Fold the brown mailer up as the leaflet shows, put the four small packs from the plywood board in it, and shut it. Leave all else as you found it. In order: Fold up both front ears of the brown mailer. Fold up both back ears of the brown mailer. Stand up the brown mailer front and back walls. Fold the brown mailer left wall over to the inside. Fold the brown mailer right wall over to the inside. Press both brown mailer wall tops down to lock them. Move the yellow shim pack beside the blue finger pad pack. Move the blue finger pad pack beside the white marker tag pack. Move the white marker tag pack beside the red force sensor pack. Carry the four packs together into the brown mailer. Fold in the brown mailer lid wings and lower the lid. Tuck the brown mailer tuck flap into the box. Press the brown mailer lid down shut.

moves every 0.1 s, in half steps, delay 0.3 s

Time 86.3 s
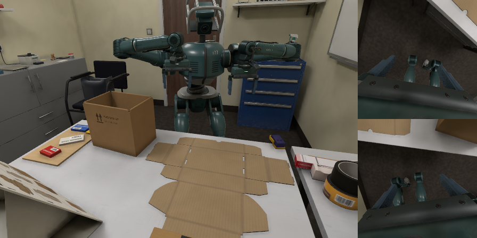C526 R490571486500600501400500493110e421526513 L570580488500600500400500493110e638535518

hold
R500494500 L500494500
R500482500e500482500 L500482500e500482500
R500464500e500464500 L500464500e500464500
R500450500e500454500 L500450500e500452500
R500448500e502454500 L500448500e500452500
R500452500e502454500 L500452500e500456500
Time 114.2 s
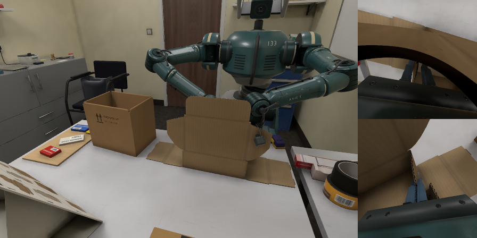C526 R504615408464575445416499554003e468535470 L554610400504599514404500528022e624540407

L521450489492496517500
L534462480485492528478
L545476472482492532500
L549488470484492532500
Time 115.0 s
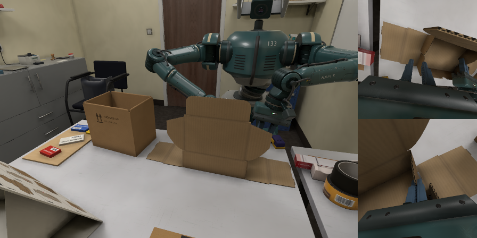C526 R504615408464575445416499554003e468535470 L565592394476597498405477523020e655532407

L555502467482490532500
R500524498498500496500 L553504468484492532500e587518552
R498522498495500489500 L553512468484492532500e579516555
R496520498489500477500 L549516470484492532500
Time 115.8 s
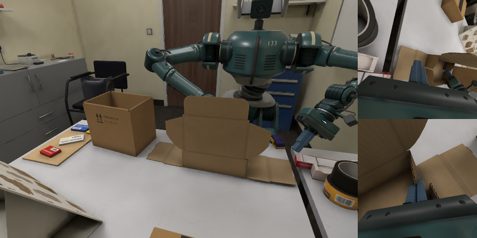C526 R504615409471577443417508555003e464535476 L587593382436571470423440523000e692541426

R494520499490500481500 L498502498500500500500
hold
R498522496
hold
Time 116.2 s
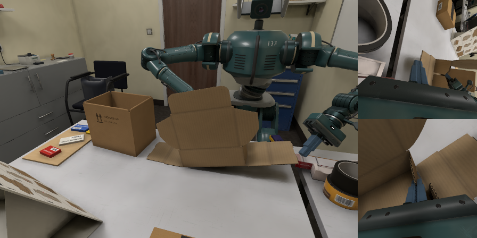C526 R503614409484578439420526553002e460535483 L589595380432565466427436524000e694542428

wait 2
L498504496
hold
L498504496
hold
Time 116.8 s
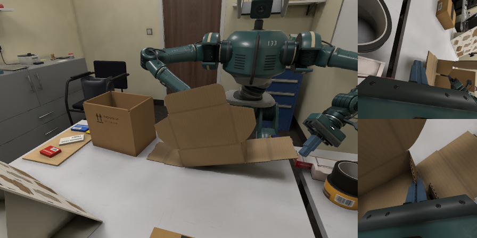C526 R503614409486578438420528553002e459535485 L589595380432565466427436524000e694542428

hold
hold
L479504513500498500500
L461504525500496500500
R498524496497500504500 L460494521
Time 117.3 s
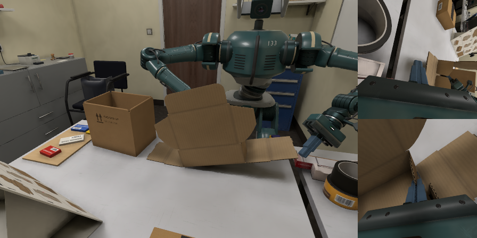C526 R503614409487578438420528553002e459535485 L589596380432565466427436524000e693542428

R500524496499500512500 L473484507
R502526496502502520500 L468480504
R503526496503502524500e528510450 L459486507500502500510
R503528496506500530500 L451500510500502498507
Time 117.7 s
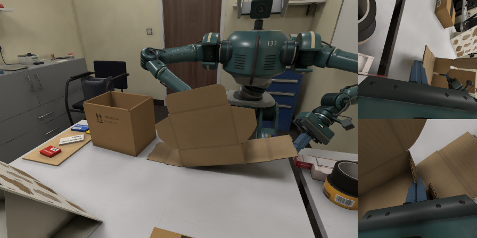C526 R503614409485578439419525553002e459535484 L583595384433565465426436522000e691544426

R503530496506500532500 L447510510500502498518e458512471
R502528498505500522500 L445504511500500496500e450508468
L443492513499500494536
R498524498498502500500 L443492515
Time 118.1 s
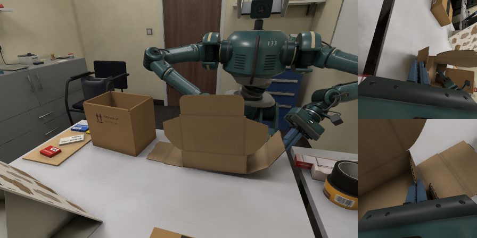C526 R504615408469576444416505554003e465534474 L575593386433565465426437523004e685546422

L445504515500500496534
L447516514
L447522514500502498521
L451526514500502498500
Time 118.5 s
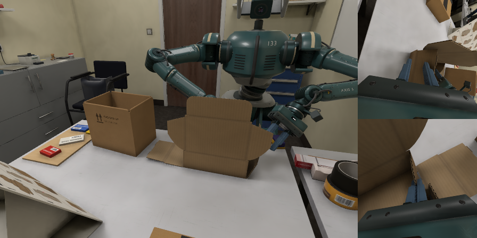C526 R504615408464575445416499554002e468535470 L563592389435567464424439523035e675547415

L453524514500500496500e450514486
L457526511500500496500e452510488
R498524498 L465528508499502494500
L480530504497502490500
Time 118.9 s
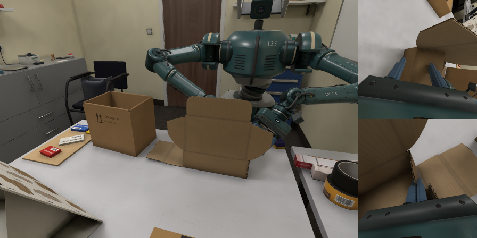C526 R504615408464575445416499554002e468535470 L553596392436568464423441524060e664552412

L490526503496500484500
L496526500496500480497
L498526500496500480500
L500526498494500481500
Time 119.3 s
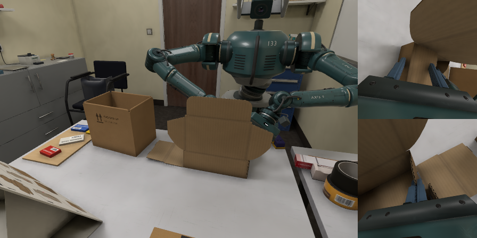C526 R504615408464575445416499554002e468535470 L547601394440571463420445525061e656554410

L502528498495500478483
L503524496495500476500
L503522496493500477479
L503522496493502475500
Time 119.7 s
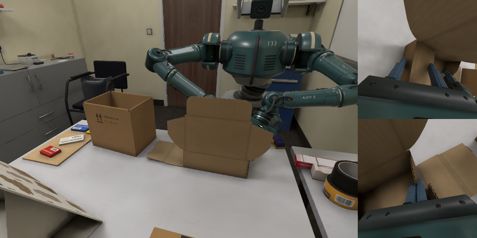C526 R504615408464575445416499554002e468535470 L547605394451577459413459527055e650553408

L500524496492502471497e453488496
L496532498492500469500e439488497
L496538498492500465497
L498532498492500465500
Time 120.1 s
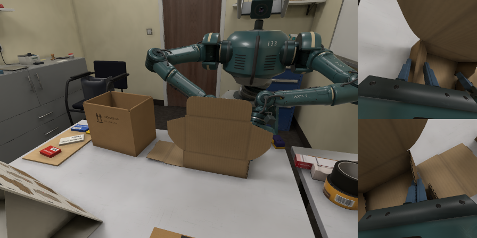C526 R504615408464575445416499554002e468535470 L549608393466582454407478529032e643551407

L498522496492500469495
L498512498496500482500
L494510499499502494490
L496508498502502500490
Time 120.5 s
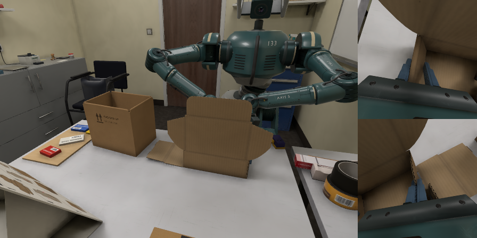C526 R504615408464575445416499554002e468535470 L549613393487584448404504529032e629549407

L500508498502502502490
L502508498502500504490
L504506498505500505490
L504506498505500509490
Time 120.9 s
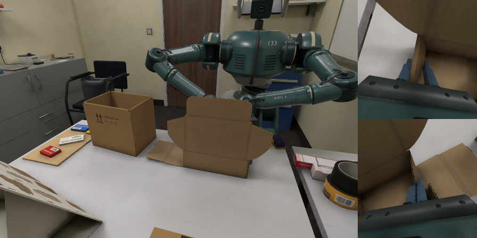C526 R504615408464575445416499554002e468535470 L550613393490584447405507530029e627549408

L506506497506500513490
L506506497508500515490
L506504497508500515491
L502506498502500500493
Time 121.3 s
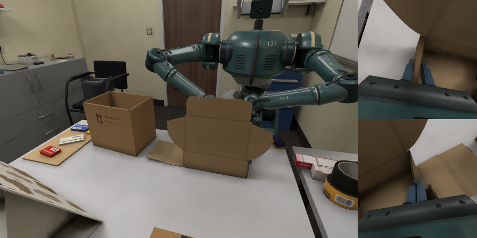C526 R504615408464575445416499554002e468535470 L551613393483584449405499530018e631550407

L500508498496500482493e468490500
L500508498496500484494e470488500
L498506500499500494495
L498506500500502498495
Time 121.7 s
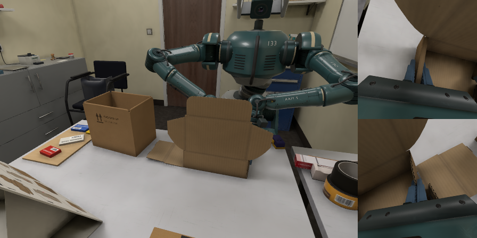C526 R504615408464575445416499554002e468535470 L551613393480584450405495530012e636551407

L498506500500502498495
hold
hold
R508512497500500500513
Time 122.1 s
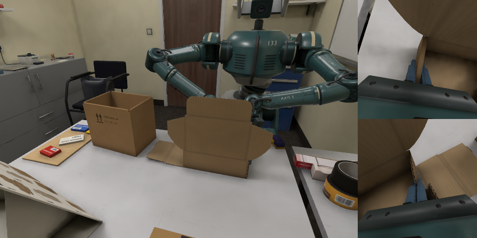C526 R504615408464575445416499554002e468535470 L552613392484584449404500529009e632549407

R515500494
R515488494
R505472495 L500506498
R514444500498508500500 L511506489502506500500
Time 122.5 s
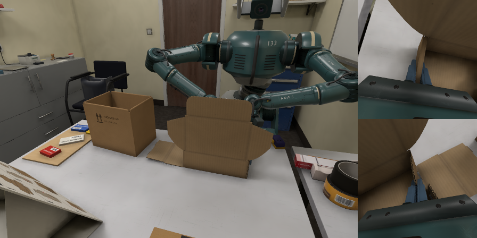C526 R505615408465576445415499553008e468534470 L552613392485584449404501529009e632549407

R529422505498512500500 L525504477502512500500
R527422511497512492500 L542504467502516500500
R512438519494510483500 L550504462502518500500
R495462529491510475500 L554504459502520500500
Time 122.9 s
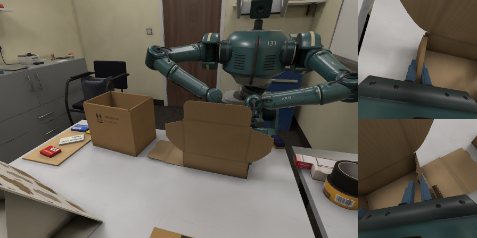C526 R509607408463576446417500556015e469532469 L553613391483585449405500533009e633549407

R490486531491510475500 L552504460502520500500e561482503
R490500521494506485500e469532546 L535504474500512498500
Re481550530
Re488560522 L504504498
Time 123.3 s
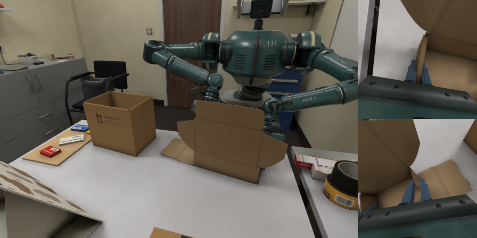C526 R511595413469577445423514562015e466526473 L562613384475584453411500546009e646547407

R500502500500500500500e490568521
Re491590527
Re500574520
R498500498e504558516
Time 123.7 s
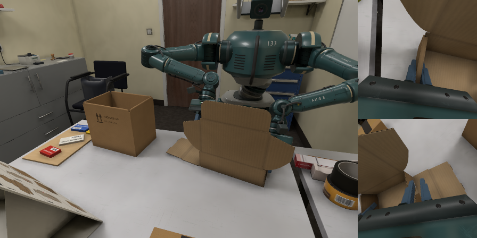C526 R510595415472578444424518563015e462532480 L565613382474584453413500549009e651545407

Re506560517
Re508560517
Re512560517
Re516560516
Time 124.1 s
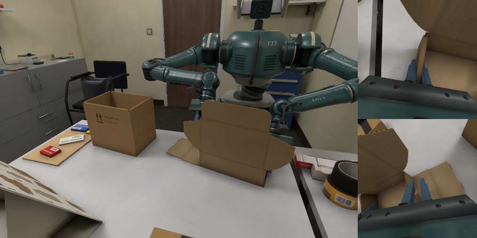C526 R510595415472578444424518563015e461548484 L565613382474584453413500549009e651545407

Re520560516
R500502500e522560516
Re526562515
Re532562514
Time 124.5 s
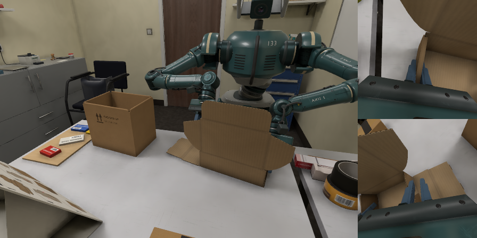C526 R510595415472578444424518563015e463560488 L565613381474584453413500549009e651544407

Re536562514
R500502500e540560513
R497502506500502498485e535552520 L505504495502502500500
R491502523495504489500e503522544 L522504483502508500500
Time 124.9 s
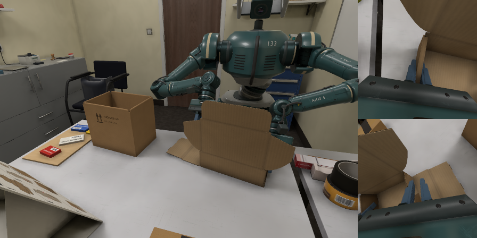C526 R510595415472578444424518562015e469573491 L565613381474584453413500549009e651545407

R487504540489506479500e466488571 L539504469502514498500
R478504551487504475500 L541504469502516498500
R468504554485500474500 L535504474500512498500
R454508550485496476500 L520504485500506498500
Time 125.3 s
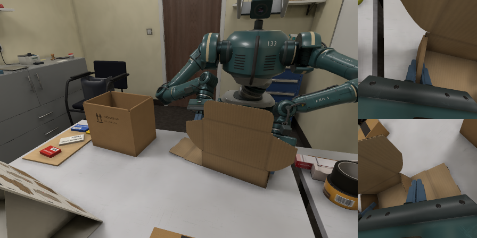C526 R509595418476578442427524563000e474583496 L567613379472584455415500553009e654544407

R441510545487492477500 L509504493
R447530532485488478500 L506506497504500503500
R466556518485486478500 L505506495509500511500
R485566508485486478500 L507506495512500515500
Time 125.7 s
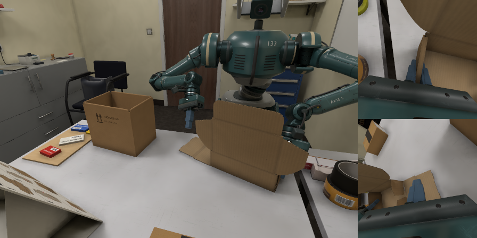C526 R501597429490575434433544560000e463572520 L572613375468584457420500559009e661542409

R498558500487488479500 L507506495512498515500
R504536500490492485500 L506506497509498511500
R504514500
hold
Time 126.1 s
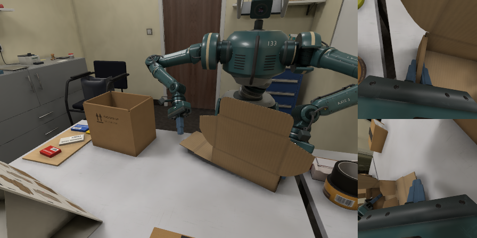C526 R494609433510567426437562547000e457550538 L573613375460584463420488559009e665543410

hold
R523498487
R544492479502502500500
R542480479 L500508500500500496500
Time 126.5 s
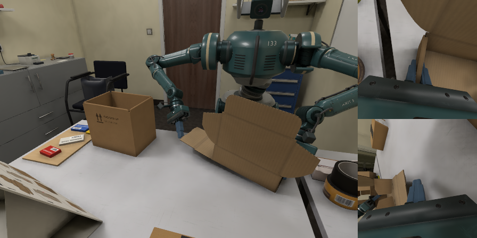C526 R495611433513565425438565545000e458550538 L573613375458583464420485559009e666543410

R526468483 L500508500497500494500
R530452478 L498508500495500491500
R541442469500500500510 L498508502495500489500
R548450462500500502507 L498508502493500489500
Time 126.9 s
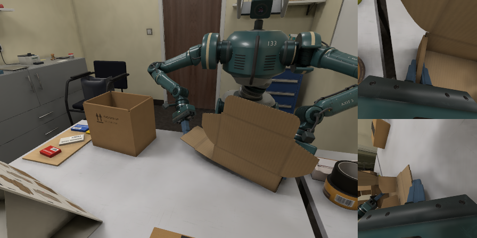C526 R502608429512565425439564546000e460559536 L573613375459584463420487559009e666543410

R551464458502500502520 L498508502492500487500
R552472460502498502500
R550478462502498504532
R546490466502500504500
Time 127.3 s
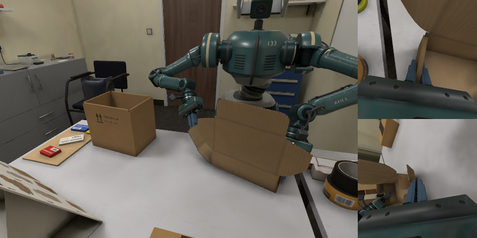C526 R510597423511566425438563546004e462568528 L573613375467584458419498559009e663543409

R544502467502500504529
R542514467502500502500
R543520469502500500516
R543524471502500502500
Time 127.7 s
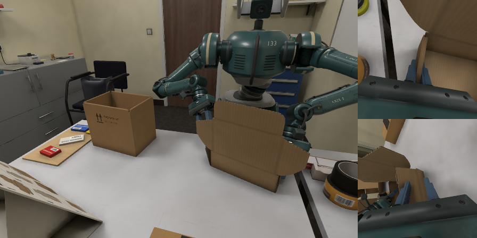C526 R520594415510567427436561547039e468579512 L573613375468584457420500559009e661543409

R539524471502500504500
R533528474502500504500
R526528479502498504500
R517528488507498507500
